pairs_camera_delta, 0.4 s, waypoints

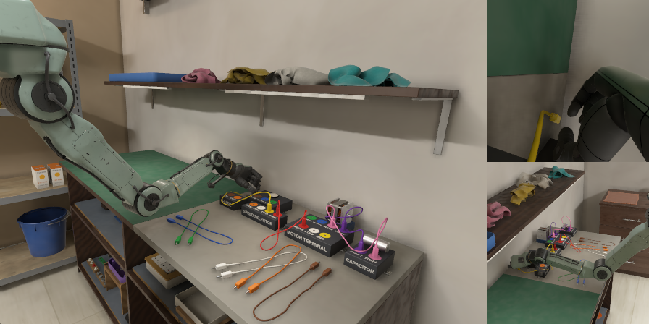R 71 128 1297, 76 65 -5, 25 -23 94, 10, tips 22 36 129, 23 77 130, 8 52 90, -13 49 80. Base. Camera 468, 3 -97 -25

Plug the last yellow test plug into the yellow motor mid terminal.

position x=+0 y=+22 z=+6 rotation rx=-0.1 ry=-1.3 rz=-0.6 grip=-7 thumb thumb_x=+0 thumb_y=+5 thumb_z=+0 index index_x=+1 index_y=-5 index_z=+0 middle middle_x=+0 middle_y=+0 middle_z=+0 ring ring_x=+0 ring_y=+0 ring_z=+0 | base forward=+0 left=+0 turn_left=+0.0
